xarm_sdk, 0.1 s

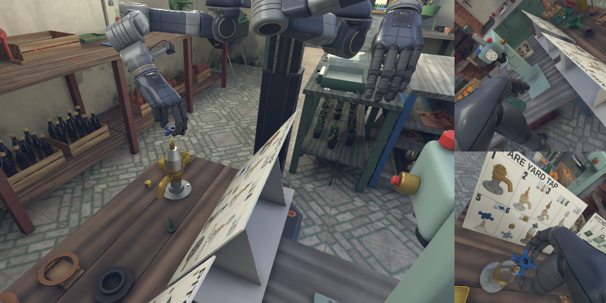R 541 -139 220, -1 1 -100, 28 96 0, 43, tips 15 17 124, 24 81 126, 6 70 125, -10 42 56, -22 42 51. L 422 293 374, 0 0 -100, -100 0 0, 96, tips 15 12 123, 21 -106 124, 4 -106 125, -13 -107 122, -28 -104 102. Base. Camera 1022 224 546, -76 -32 -56, -41 91 4
right.set_servo_cartesian([541.3, -138.5, 219.8, 179.8, -0.6, 163.6])
right.set_gripper_position(383)
right.move_thumb(15.2, 17.2, 124.2)
right.move_index(24.1, 80.6, 125.9)
right.move_middle(6.1, 70.3, 124.5)
right.move_ring(-10.3, 41.9, 56.0)
right.move_little(-22.0, 41.7, 50.6)
left.set_servo_cartesian([422.3, 292.9, 373.6, 179.9, 0.1, -89.9])
left.set_gripper_position(850)
left.move_thumb(15.1, 12.0, 123.1)
left.move_index(21.1, -105.7, 124.2)
left.move_middle(4.0, -106.2, 125.3)
left.move_ring(-12.5, -106.9, 121.5)
left.move_little(-28.1, -104.4, 102.2)
base.move(0.0, 0.0, 0.0)

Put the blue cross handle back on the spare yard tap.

right.set_servo_cartesian([546.6, -139.2, 213.2, 180.1, -0.1, 167.1])
right.set_gripper_position(250)
right.move_thumb(17.1, 28.2, 122.5)
right.move_index(22.8, 69.5, 124.8)
right.move_middle(6.1, 70.6, 124.5)
right.move_ring(-10.6, 42.1, 55.9)
right.move_little(-21.6, 41.8, 50.4)
left.set_servo_cartesian([421.9, 292.5, 374.3, 179.8, 0.1, -90.0])
base.move(-0.1, 0.0, 0.0)
